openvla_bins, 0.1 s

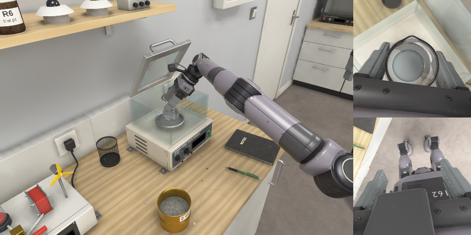R 584 -131 756, 1 83 55, 100 -5 6, 94. L -35 -61 989, -63 67 39, -8 -56 83, 73. Camera 708, -1 -83 -55

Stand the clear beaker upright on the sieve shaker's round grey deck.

128 128 128 128 128 128 255 127 131 131 128 128 128 178
